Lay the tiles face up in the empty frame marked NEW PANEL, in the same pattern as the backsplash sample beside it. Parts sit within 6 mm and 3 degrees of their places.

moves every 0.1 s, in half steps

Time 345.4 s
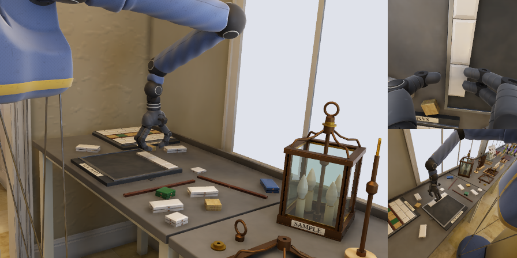C513 R468621690505600505421507439045t500465659i515532659m485533659e530481619

R575490456m500501501e539482434
R578494455497498501500
R580496454497496501500
R580498454
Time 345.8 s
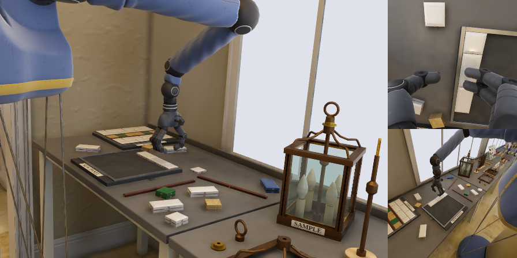C513 R485620680503600503423504436046t500465659i515533660m485534660e538478604

R580496454499498502500
R580500454497498501500e527490431
R578506455497496501500e521490440
R568512462e516498448
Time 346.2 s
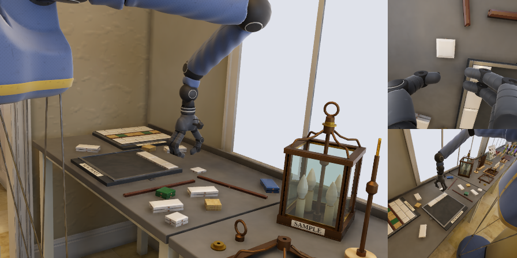C513 R503621670501600502424502435047t500465659i515533660m485534660e544475589

R560518468497498501500e512504459
R544520474497498501500e507510471
R527520485e503510486
R511514494500498500500e500510494
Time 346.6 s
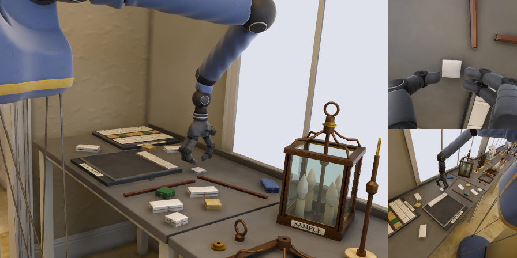C513 R514626665500600501425501434047t500465659i515533660m485534660e546476582

Re500506500
R499498497
hold
hold
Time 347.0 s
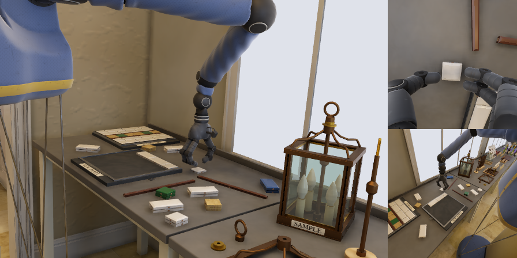C513 R514627664500600500426501433047t500465659i515533660m485534660e546477582

hold
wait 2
R497500501500502500500t500497505i500504505m500504505
R497504501500504500500
R497510501t500497503m500503503
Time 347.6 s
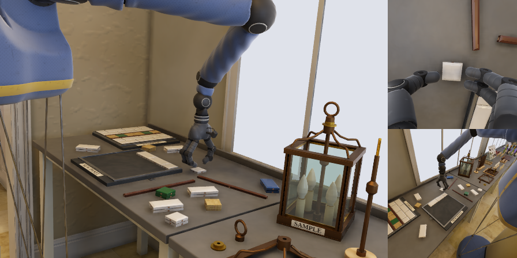C513 R514627665500600500425500434052t500462663i515537664m485537664e546477582

R497516501500502500500
R497518501
R496516500
R496510500
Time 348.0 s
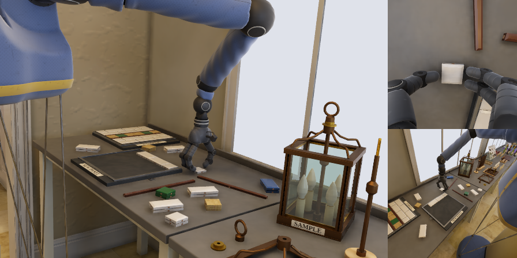C513 R514632665500600500424500435054t500461663i515538665m485538664e545480583

R498506499
hold
hold
hold
R498502499t500506496i500495496m500495496
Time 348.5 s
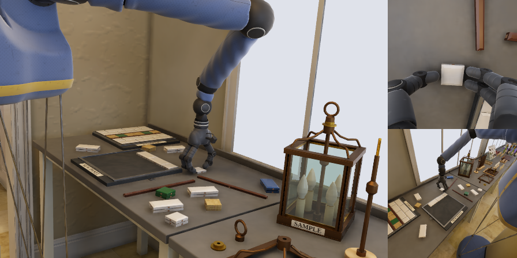C513 R514633665500600500424500435054t500461663i515538665m485538664e545481584

R498506499
Rm500495496
Rt500501499i500497499m500496499
Rt500495503i500502500m500494499
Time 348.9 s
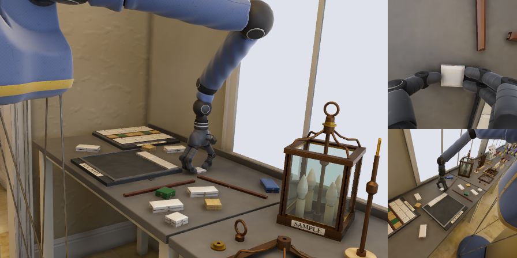C513 R514634665500600500424500435044t500466659i515533661m485532660e545481584

Rt500496503i500499499m500499500
Rt500501501i500497498m500499499
Ri500495498m500499499
Rt500504497
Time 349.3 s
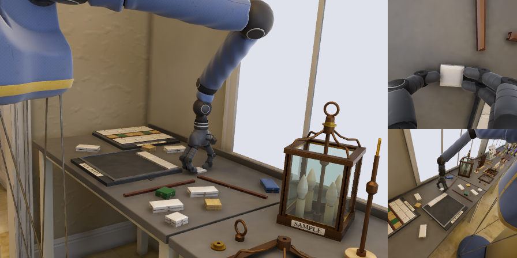C513 R514634665500600500424500435044t500464661i515531659m485530659e545481584

Rm500498500
R498496499
R498494499i500497500
hold
Rt500502499m500497499
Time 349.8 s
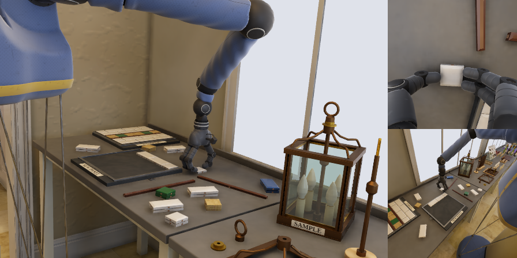C513 R515633665500600500424500435042t500465659i515530660m485530660e545481584

R496494499t500503499i500497499
R496492499i500496499m500496499
R498490499t500504498
R497484501t500505498
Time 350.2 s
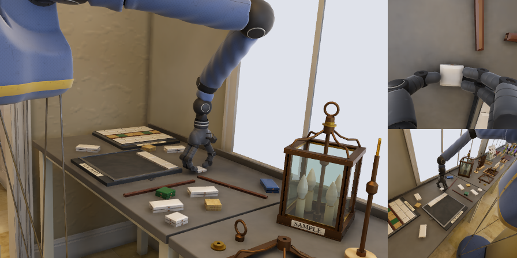C513 R514632665500600500424500435042t500465659i515529660m485529660e545481583

R492472503i500495498m500495498
R487462506501502498500t500506498
R475456514i500494498
R461456523
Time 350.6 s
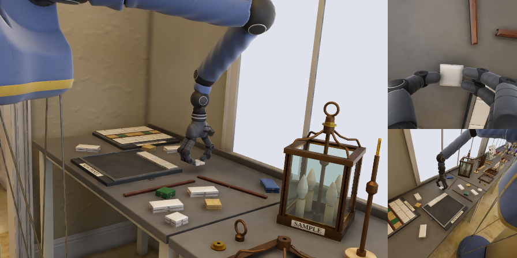C513 R511625667501600501424501436042t500465660i515529660m485529660e545477583

R440462537501502498500e487490544
R429472545e480496561
R418482551501502498500e477500569
R412490556e470512576
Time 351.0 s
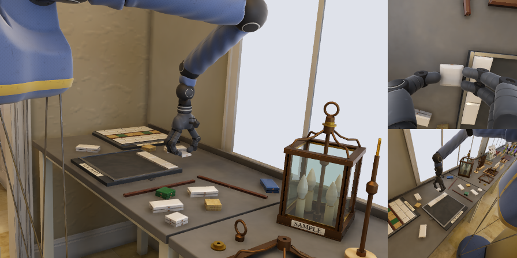C513 R495620677502600502423503437042t500465660i515529660m485529660e542476595

R411492557501500498500e468512577
R411494557503502497500e464516576
R410498555e459518576
R409496557503502499500e454518579
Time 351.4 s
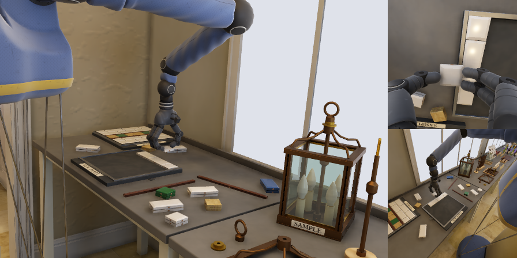C513 R476619690503600503422504438042t500465660i515529660m485529660e534479613

R407498556e449518581
R409498557503502499500
R414500556503502497500
R417506553i500494497m500494497
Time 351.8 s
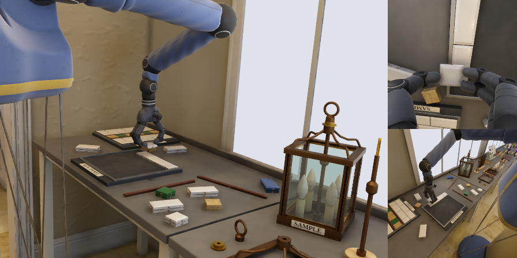C513 R457620703505600504421506439042t500465660i515529660m485529660e522482630

R426512546
R439518536503502499500e452520550
R459518523e465518534
R475514514
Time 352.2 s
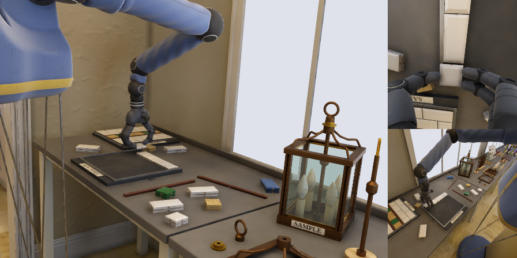C513 R446624710505600505421507440042t500464660i515528659m485528659e512486642

R489508506
hold
hold
hold
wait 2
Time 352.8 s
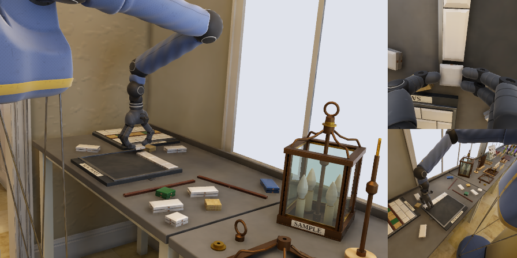C513 R445625711505600505421507440042t500464660i515528659m485528659e511488642

hold
hold
hold
R499498497
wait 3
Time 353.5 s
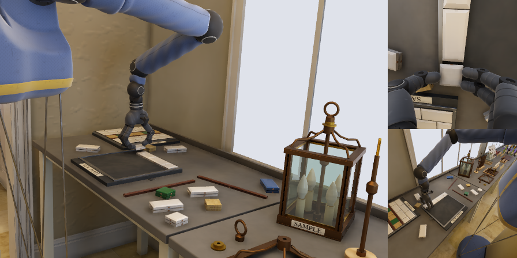C513 R445625710505600505421507440042t500464660i515528659m485528659e511488642

R497498497499500497500
R494502493
R494506493
R496508494
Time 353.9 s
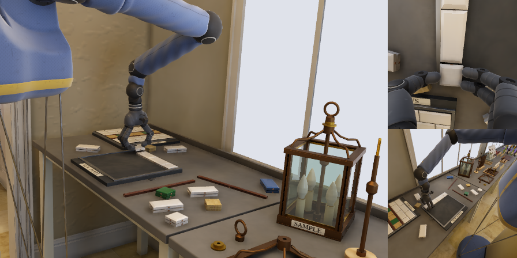C513 R445627709506600505421508439042t500464660i515528659m485528659e511488643

R497508497
R496508499
R496506499
R498502499
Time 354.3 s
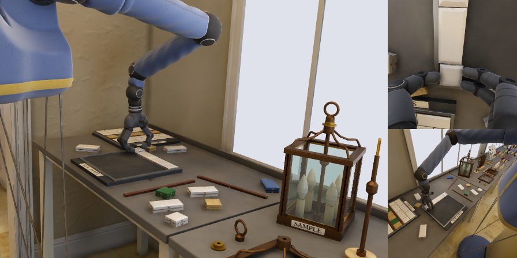C513 R445629709506600505421508440042t500464660i515528659m485528659e510490642

R498500499
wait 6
Rt500503499i500497499m500497499
Rt500500499i500499500m500499500
R499498502t500499502i500502500m500502500
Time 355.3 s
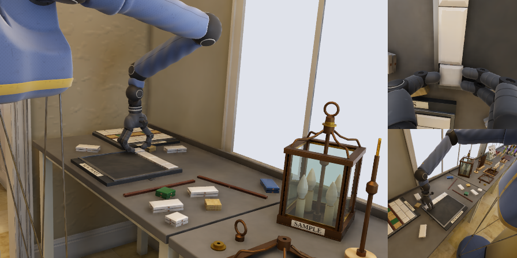C513 R445629709506600505421508439042t500464660i515528659m485528659e510490642

R505496504
R505496504t500499502i500503500m500503500
R505498504t500501497i500504500m500504500
R501498503i500504501m500504501
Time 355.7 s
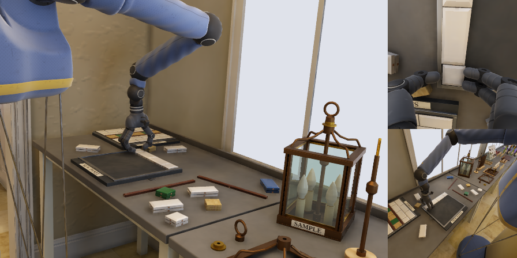C513 R446629710506600505421508439046t500464660i515532659m485532659e510490642

R499496502
R497492501
R496484499
R498478499500498500500
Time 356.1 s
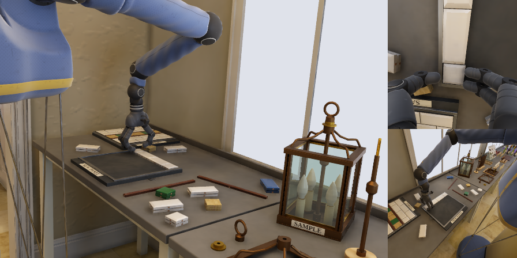C513 R446627710506600505421508439047t500464658i515534660m485534660e511489642

R502476501500492500500
R505476504498482499500
R512476507497470501500
R522478515497464501500e510468497
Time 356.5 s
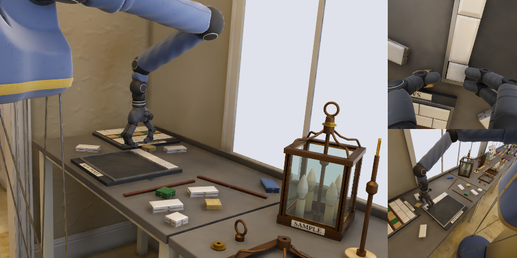C513 R449622712505600505432507427047t500464658i515534660m485534660e512485642

R532480521499464502500e510468495
R536486523497464501500
R542490525497464501500
R543494528497464501500
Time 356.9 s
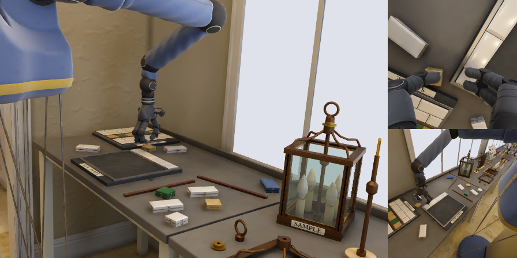C513 R457620717502600504455505411047t500464658i515534660m485534660e514478641

R545494528500464500500
R545496528500464500500
R545496528498464499500
R543496528498464499500
